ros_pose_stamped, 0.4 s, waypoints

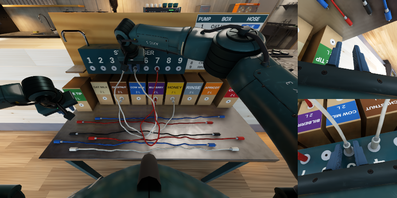R 615 75 1072, 52 0 -85, -1 100 -1, 26. L 429 383 953, 39 32 -86, -65 76 0, 26. Base. Head 0 41. Camera 113 0 1302, 75 0 -66, 0 -100 0
right_pose: {position: {x: 0.6152, y: 0.0750, z: 1.0722}, orientation: {x: -0.006, y: 0.962, z: -0.003, w: 0.272}}
right_gripper: {position: 0.0262}
left_pose: {position: {x: 0.4291, y: 0.3832, z: 0.9535}, orientation: {x: -0.332, y: 0.906, z: 0.089, w: 0.246}}
left_gripper: {position: 0.0262}
base: {forward: 0.0000, left: 0.0000, turn_left: 0.000}
head: {pan: 0.001, tilt: 0.722}

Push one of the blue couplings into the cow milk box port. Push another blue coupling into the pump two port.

right_pose: {position: {x: 0.5756, y: 0.0666, z: 1.1012}, orientation: {x: 0.023, y: 0.963, z: -0.011, w: 0.270}}
left_pose: {position: {x: 0.4338, y: 0.3783, z: 0.9473}, orientation: {x: -0.356, y: 0.897, z: 0.095, w: 0.244}}
base: {forward: 0.0002, left: 0.0000, turn_left: 0.000}
